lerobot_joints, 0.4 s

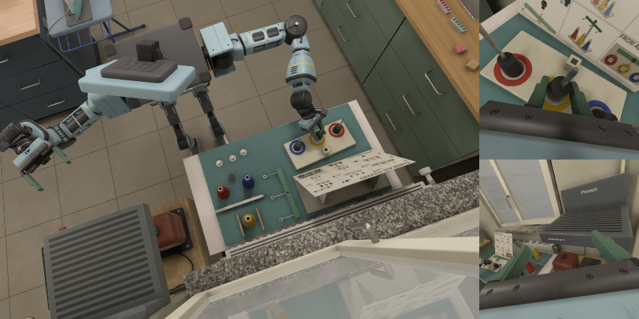R joints 41 65 53 121 -78 70 0, 418 -440 1218, 88 47 -7, 47 -88 -2, 110. L joints 117 93 -99 115 -136 50 64, 507 558 840, 64 28 -72, 39 -92 0, 37. Torso joints 335. Base. Camera 858 123 2037, -30 4 -95, 35 94 -7
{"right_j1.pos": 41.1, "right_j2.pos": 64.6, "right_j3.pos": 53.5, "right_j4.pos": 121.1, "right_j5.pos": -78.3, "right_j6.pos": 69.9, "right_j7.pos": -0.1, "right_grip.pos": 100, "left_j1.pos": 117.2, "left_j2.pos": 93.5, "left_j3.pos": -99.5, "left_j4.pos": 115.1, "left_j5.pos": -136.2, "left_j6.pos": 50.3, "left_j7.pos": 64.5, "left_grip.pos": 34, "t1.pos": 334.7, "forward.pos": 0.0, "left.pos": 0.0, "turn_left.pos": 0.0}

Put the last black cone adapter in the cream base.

{"right_j1.pos": 41.1, "right_j2.pos": 64.6, "right_j3.pos": 53.4, "right_j4.pos": 121.1, "right_j5.pos": -78.3, "right_j6.pos": 69.9, "right_j7.pos": -0.1, "right_grip.pos": 100, "left_j1.pos": 113.5, "left_j2.pos": 91.7, "left_j3.pos": -102.0, "left_j4.pos": 113.3, "left_j5.pos": -142.2, "left_j6.pos": 46.4, "left_j7.pos": 70.3, "left_grip.pos": 0, "t1.pos": 334.8, "forward.pos": -0.1, "left.pos": 0.2, "turn_left.pos": 0.0}
